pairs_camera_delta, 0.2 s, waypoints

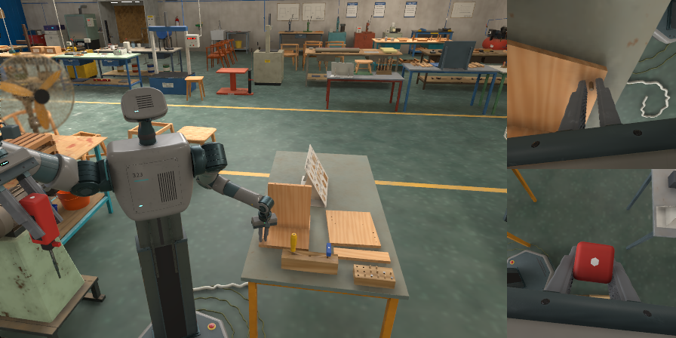R -448 123 759, 50 82 27, -24 43 -87, 42. L 51 384 1921, -4 79 61, -96 13 -23, 16. Base. Camera 1220, -1 -90 -44

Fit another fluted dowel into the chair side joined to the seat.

R: position x=+0 y=-2 z=+0 rotation rx=+0.2 ry=-0.1 rz=-0.2 grip=-10 | L: position x=+0 y=-3 z=+0 rotation rx=+0.0 ry=+0.2 rz=+0.7 grip=-1 | base forward=+0 left=+0 turn_left=+0.0
